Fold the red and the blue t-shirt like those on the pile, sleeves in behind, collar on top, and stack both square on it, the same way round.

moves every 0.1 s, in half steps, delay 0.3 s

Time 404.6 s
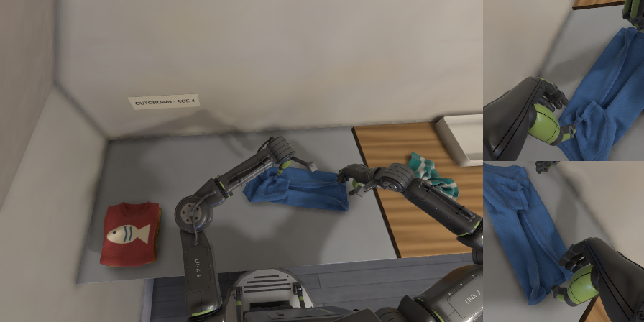C562 R599702331506599485455516588037t515521624i521572625m504573625r487573621l473575609e660654263 L540699348491598484450482415037t515479624i521428626m504428626r488427622l472425609e469656293

R496498498
R499498497500500500500 L499498497
hold
L499498497 B500500499
Le501494498 B501500489
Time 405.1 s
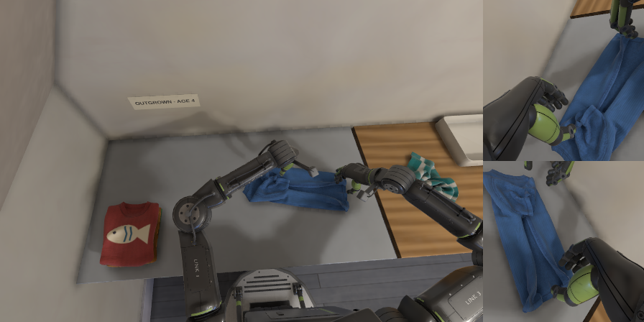C562 R597702332505599491448510585037t515521624i521572625m504573625r487573621l473575609e661655263 L543698347492599488447485416037t515479624i521428626m504428626r488427622l472425609e469656293

B502501472
B503501454
B503501444
B503501443
B503501452
B502500468
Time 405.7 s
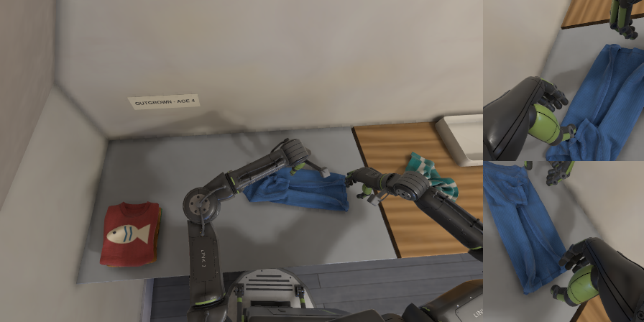C562 R609702327505599490456511589037t515521624i521572625m504573625r487573621l473575609e664655254 L555698347491599489439486422037t515479624i521428626m504428626r488427622l472425609e475655298

hold
hold
hold
hold
hold
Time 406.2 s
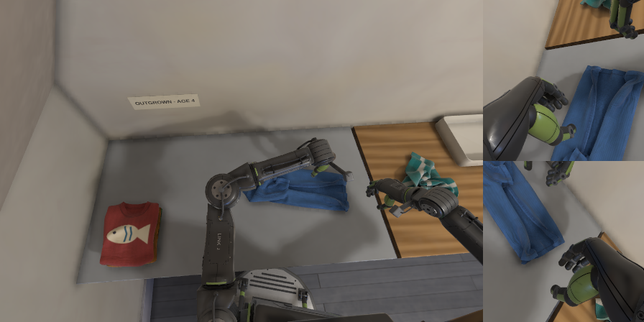C562 R623702318503599490468510594037t515521624i521572625m504573625r487573621l473575609e669655236 L573698345489599490430485430037t515479624i521428626m504428626r488427622l472425609e488655308

hold
R496498498500496500500 L503498499500502500500
R494498500502490501500 L506498500501506498500
R493498501502486501500 L511498500503508499500
R492498503502482501500 L514500502503510499500
R488500504503476503500 L521502502503514497500
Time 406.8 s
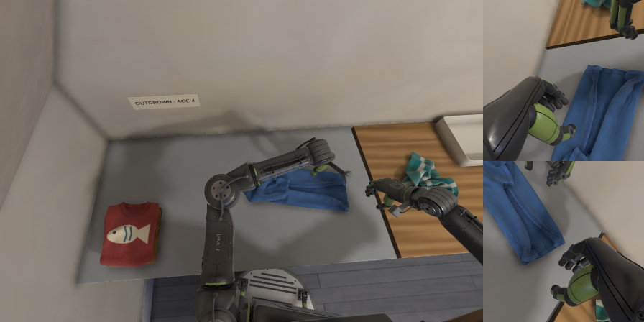C562 R622702319503599490466511594037t515521624i521572625m504573625r487573621l473575609e669655237 L572698345489599490430485430037t515479624i521428626m504428626r488427622l472425609e488655308

R488502504503472503500 L527504503503516497500
R485504505503468503500 L529504503503516497500
R483504504505468504500 L532508502503518497500
R481506503505468504500 L531510504504518495500
R481508505504468502500 L532512502504518495500
